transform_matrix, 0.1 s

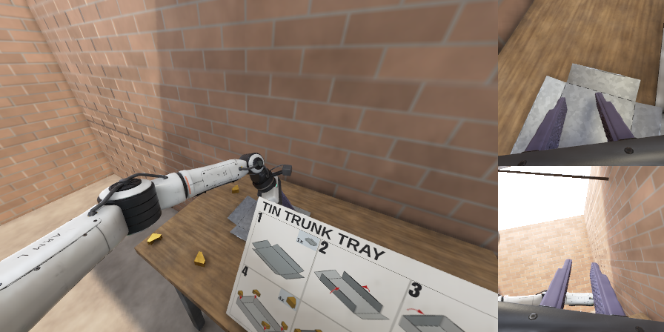R 344 -291 471, 45 84 28, 87 -35 -34, 32. L 590 -72 51, 2 -57 -82, -100 -4 1, 50. Base. Camera 158 14 530, 83 13 -54, 16 -99 0
right matrix: 0.185 0.872 0.453 0.344 -0.401 -0.354 0.845 -0.291 0.897 -0.338 0.285 0.471; gripper: 0.032
left matrix: 0.040 -0.999 0.021 0.590 -0.818 -0.045 -0.573 -0.072 0.573 0.006 -0.819 0.051; gripper: 0.050
base: 0.000 0.000 0.000

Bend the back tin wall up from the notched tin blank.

right matrix: 0.143 0.851 0.506 0.385 -0.541 -0.360 0.760 -0.314 0.829 -0.382 0.409 0.480
left matrix: 0.041 -0.999 0.023 0.589 -0.818 -0.047 -0.573 -0.072 0.574 0.004 -0.819 0.018
